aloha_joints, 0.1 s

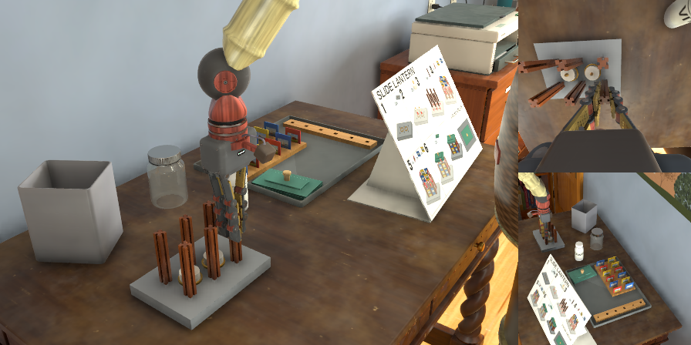R joints -23 48 32 65 0 35 45, 646 258 101, -1 0 -100, -38 -93 1, 15. Torso joints 399. Base. Camera 350 1041 629, 27 -85 -45, -96 -28 -3
[-0.396, 0.845, 0.557, 1.129, 0.000, 0.615, 0.785, 0.11, 0.399, 0.000, 0.000, 0.000]

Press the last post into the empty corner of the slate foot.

[-0.397, 0.871, 0.558, 1.114, -0.002, 0.603, 0.789, 0.00, 0.399, 0.000, 0.000, 0.000]
